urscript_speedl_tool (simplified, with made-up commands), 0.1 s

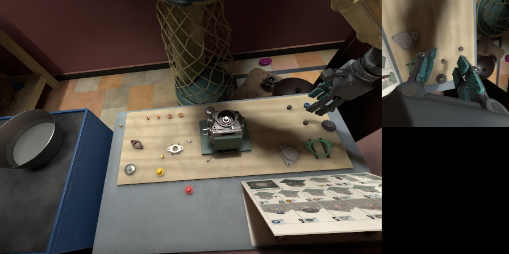R 359 511 345, -18 98 11, 37 -4 93, 47. Camera 670, -9 87 48, 99 10 0

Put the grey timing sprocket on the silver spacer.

speedl(in_tool([-0.209, 0.079, 0.149, -0.06, -0.37, 1.16]), a=5)
rq_move(147)
